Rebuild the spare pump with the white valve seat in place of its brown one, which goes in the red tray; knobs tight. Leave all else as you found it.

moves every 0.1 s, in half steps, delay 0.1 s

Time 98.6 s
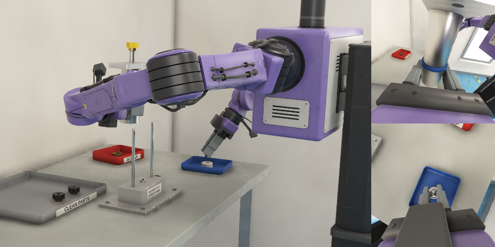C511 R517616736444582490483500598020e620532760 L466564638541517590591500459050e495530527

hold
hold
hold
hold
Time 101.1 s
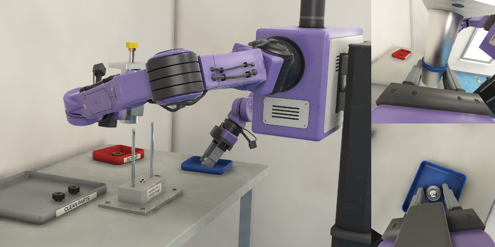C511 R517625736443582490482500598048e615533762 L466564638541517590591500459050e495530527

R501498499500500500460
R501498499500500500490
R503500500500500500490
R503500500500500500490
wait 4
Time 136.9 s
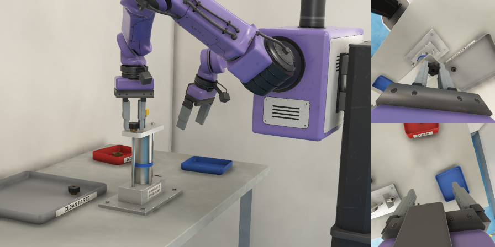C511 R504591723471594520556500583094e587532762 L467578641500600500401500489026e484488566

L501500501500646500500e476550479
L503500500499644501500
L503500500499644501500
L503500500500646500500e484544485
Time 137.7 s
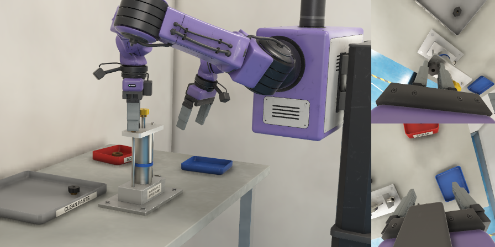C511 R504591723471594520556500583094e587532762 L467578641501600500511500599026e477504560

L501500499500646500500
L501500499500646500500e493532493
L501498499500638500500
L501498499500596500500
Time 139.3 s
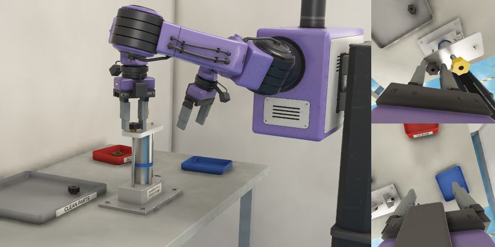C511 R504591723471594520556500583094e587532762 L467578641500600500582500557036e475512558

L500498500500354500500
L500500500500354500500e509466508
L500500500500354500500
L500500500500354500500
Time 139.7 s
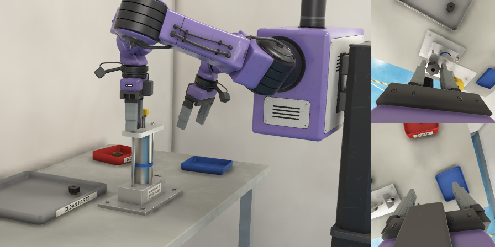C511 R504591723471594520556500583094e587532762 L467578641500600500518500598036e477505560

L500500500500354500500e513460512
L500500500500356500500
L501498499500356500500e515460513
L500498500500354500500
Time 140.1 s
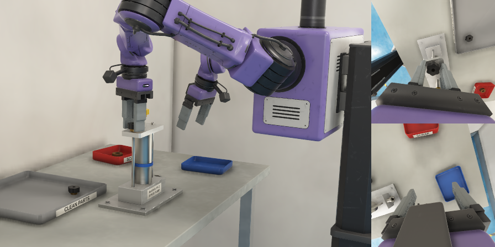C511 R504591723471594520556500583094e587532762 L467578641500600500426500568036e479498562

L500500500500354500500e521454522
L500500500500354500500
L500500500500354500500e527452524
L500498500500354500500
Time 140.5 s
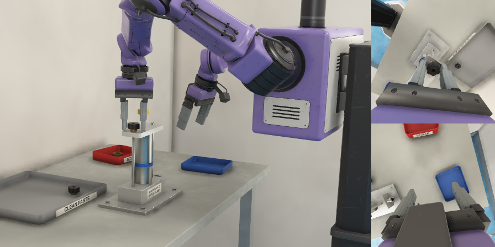C511 R504591723471594520556500583094e587532762 L467578641500600500400500496036e483490565

L500500500500354500500
L500500500500356500500e539446540
L500500500500356500500
L500498500501356501500e545452546
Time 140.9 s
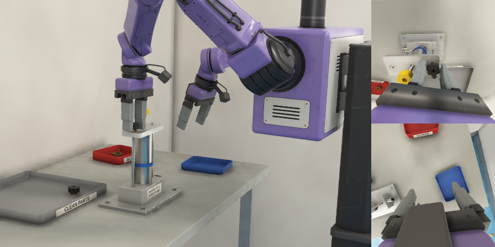C511 R504591723471594520556500583094e587532762 L467578641500600500451500413036e489480572

L500498500501354501500
L501500499500354500500e550456555
L501500499500354500500
L500500500500356500500e550468561
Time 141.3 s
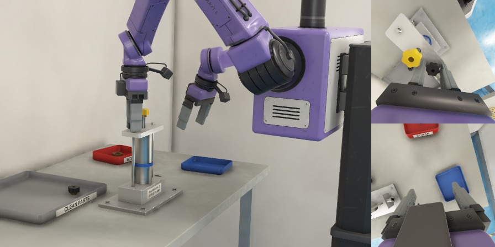C511 R504591723471594520556500583094e587532762 L467578641500600500527500404036e497472582

L500500500500356500500
L500500500500356500500
L500500500500354500500e553484564
L500498500500364500500
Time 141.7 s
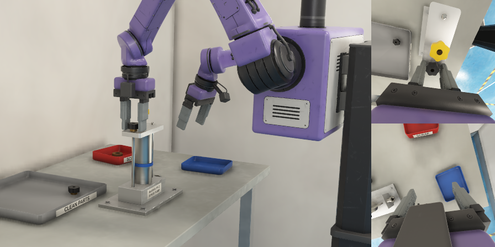C511 R504591723471594520556500583094e587532762 L467578641500600500592500461036e507467593

L500498500500406500500
L500500500500452500464
hold
hold
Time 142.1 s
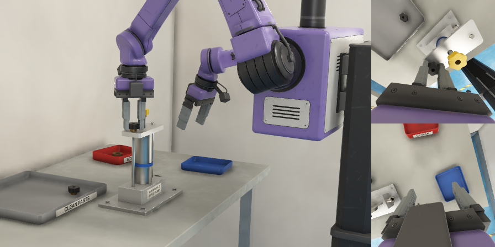C511 R504591723471594520556500583094e587532762 L467578641500600500597500524026e513465601

L501500499500502500500
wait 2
L501500499500550500500
L501500499500600500500
L501500499500636500500
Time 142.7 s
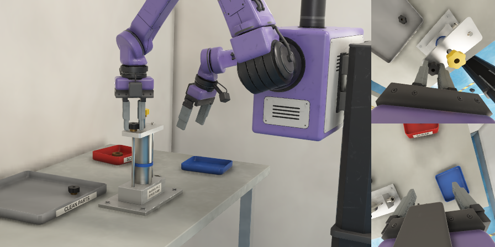C511 R504591723471594520556500583094e587532762 L467578641500600500600500510026e513465601

L501500499500644500500
L503500500500646500500e446520435
L503500500500646500500
L503500500500646500500
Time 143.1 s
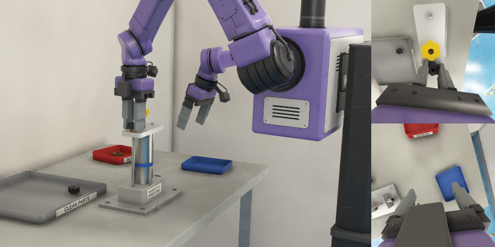C511 R504591723471594520556500583094e587532762 L467578641499600500571500430026e505467591

L503500500500646500500e441540434
L503500500499646499500
L503500500499646499500
L503500500499646499500e450554445
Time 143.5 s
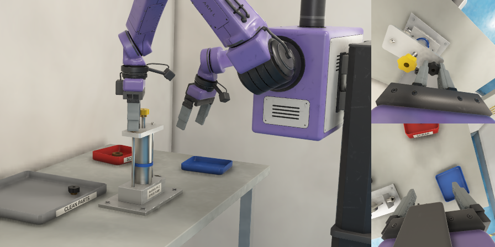C511 R504591723471594520556500583094e587532762 L467578641499600500489500401026e495473579

L503500500499646499500
L503500500499646499500
L503500500499646499500e461558460
L503500500499644499500
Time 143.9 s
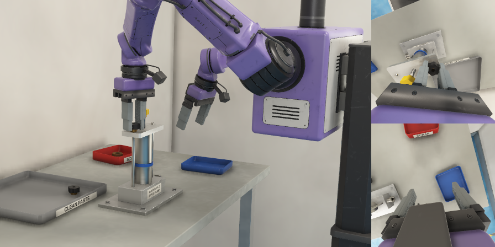C511 R504591723471594520556500583094e587532762 L467578641500600500415500447026e488482570

L503500500499644499500
L503500500500646500500e473552473
L503500500500646500500
L501500499500646500500e478550480
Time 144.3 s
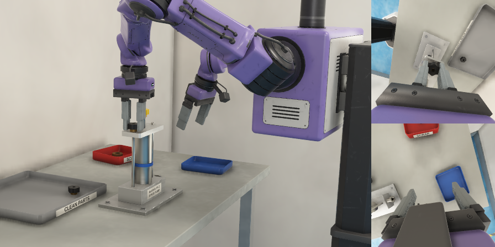C511 R504591723471594520556500583094e587532762 L467578641500600500405500533026e482492564

L501500499499644501500
L501500499499644501500e482546487
L501500499499646501500
L501500499499646501500
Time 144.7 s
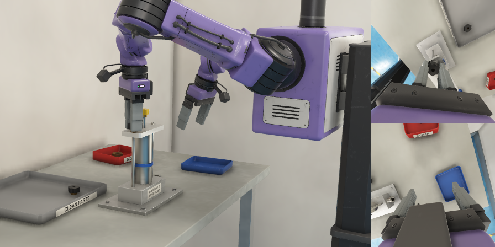C511 R504591723471594520556500583094e587532762 L467578641500600500456500590026e478500561

L501500499499646501500e488538492
L500500500499646501500
L500500500499646501500
L500500500499646501500e491534495
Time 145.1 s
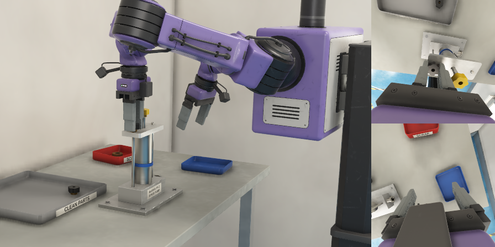C511 R504591723471594520556500583094e587532762 L467578641501600500553500585026e476507559

L500500500499644501500
L500500500500644503500
L500500500501640501500e494532497
L500500500501616501500
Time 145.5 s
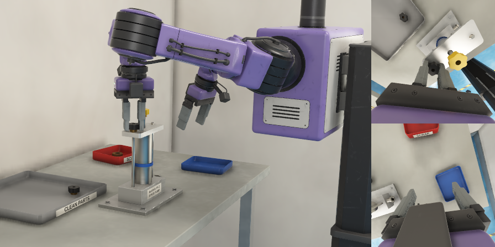C511 R504591723471594520556500583094e587532762 L467578641501600500599499513026e475513558

L500500500501584501500
L500498500501546501500
L500498500501520501510
hold
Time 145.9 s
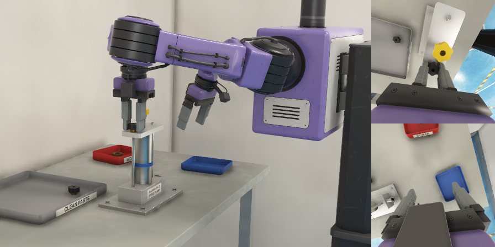C511 R504591723471594520556500583094e587532762 L467578641500600500594499465029e474517558

L501500499
hold
hold
hold
L500478500500484500500
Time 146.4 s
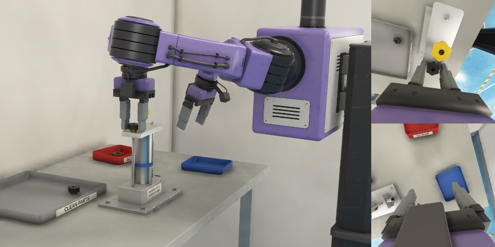C511 R504591723471594520556500583094e587532762 L467578641500600500593500465036e474517557

L500452500500464500500
L497416503500438500500
L489398506500416500500e513442509
L459416519500398500500e508446526
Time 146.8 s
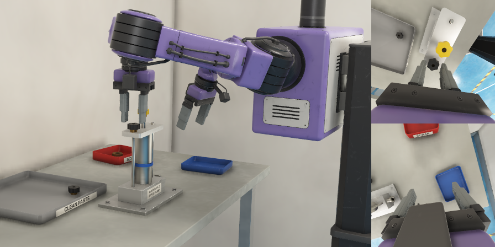C511 R504591723471594520556500583094e587532762 L467571641500600500598500483036e475512557

L422450532499388499500e500458548
L393492544499382499500e491472567
L384524549500378500500
L395562545501378501500
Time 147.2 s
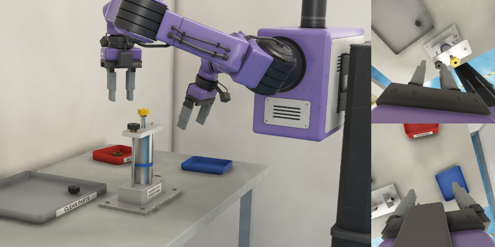C511 R505591723471594520556500583094e587532762 L456560646501600500588500547036e476504565

L410590537500378503506
L428614529500380503500e484530563
L436626526500382503500e485538562
L442634523501384501500e485548562
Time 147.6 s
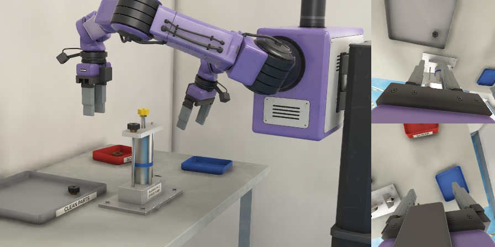C511 R504591723471594520556500583094e587532762 L439573653501600499532500595042e473505578

L445636523501384501500e488552567
L450634520501386501500e491560567
L457628518500392503500e495564565
L474614511500406503500
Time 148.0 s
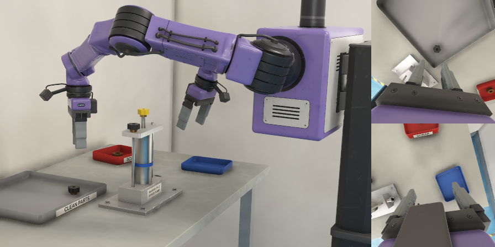C511 R504591723471594520556500583094e587532762 L430594656501600500471501596042e471514590

L488598505500424503500
L497578500501452501500
L500558500
L500534500
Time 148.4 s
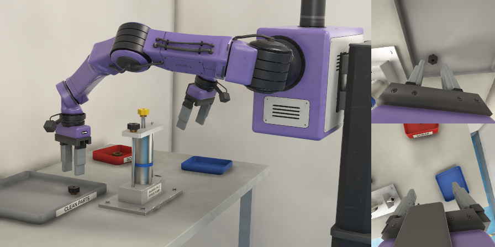C511 R504591723471594520556500583094e587531762 L425614658500600500423500563042e471523598

hold
hold
hold
L501512499500510500500
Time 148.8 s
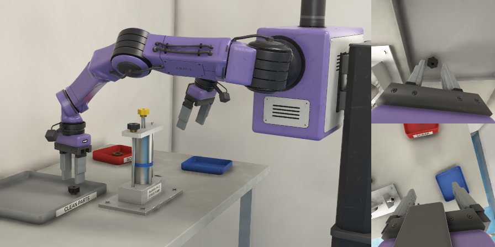C511 R504591723471594520556500583094e587531762 L425619658500600500421500561042e471525599

L501524496500518500500
L501532496500516500500
L500532497500510500500
L500530500
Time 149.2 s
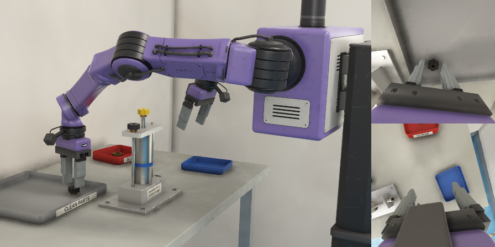C511 R504591723471594520556500583094e587531762 L425622658500600500426500567042e471528599

L500524500
L500516500
hold
hold
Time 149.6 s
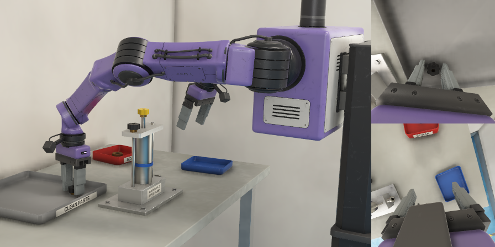C511 R504591723471594520556500583094e587531762 L425626658500600500427500568042e471531600

hold
L500500500500500500460
L500500500500500500460
L500500500500500500469
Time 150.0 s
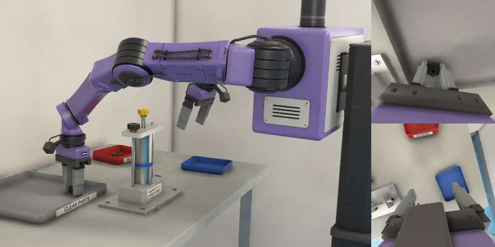C511 R504591723471594520556500583094e587531762 L425627658500600500427500568026e471531600

hold
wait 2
L500474500500496500500
L500448500500486500500
L500416500500452500500e498442485
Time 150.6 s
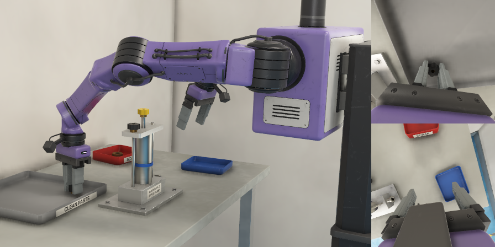C511 R504591723471594520556500583094e587531762 L425625658500600500426500567026e471530600

L504400498499416499500e502430486
L513392501499390499500e509416487
L523390502499380499500e515408489
L536392505499378499500
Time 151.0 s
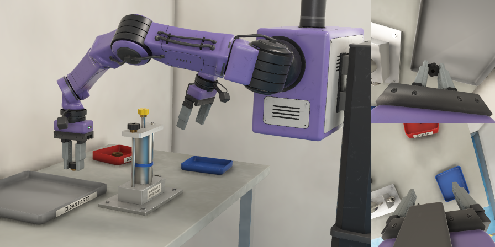C511 R504591723471594520556500583094e587532762 L426607658500600500403500523026e471518597

L546394506500376500500
L551396506500376500500
L554398506500376497500
L554398506500376497500e555408504
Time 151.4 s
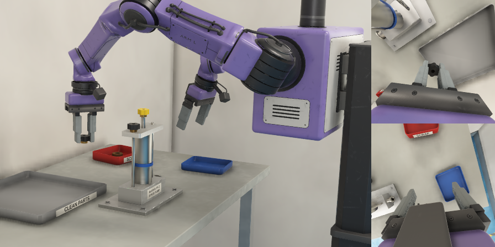C511 R504591723471594520556500583094e587531762 L434589659499600500413499450026e476500596

L556398507500376497500e561412507
L558402507499376499500e569416510
L564410506499374499500e577420516
L573424509500374500500e585426520
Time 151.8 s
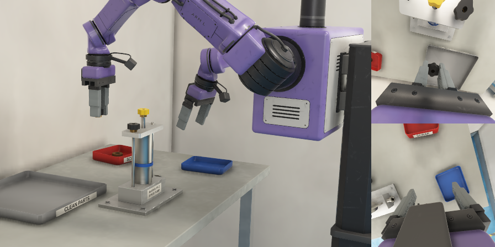C511 R504591723471594520556500583094e587532762 L442573660500600500462500407026e487484598

L580440510500376500500
L593460511500376500500
L601476510500376497500
L605490511501380499500
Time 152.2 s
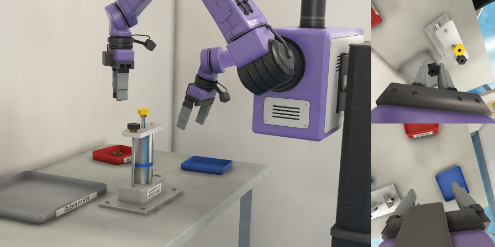C511 R504591723471594520556500583094e587532762 L458561662499600500546501411026e503471602

L600500512500388500500
L581518508500410500500e571482529
L560536505499434499500e531496517
L534552504501462499500e498506514
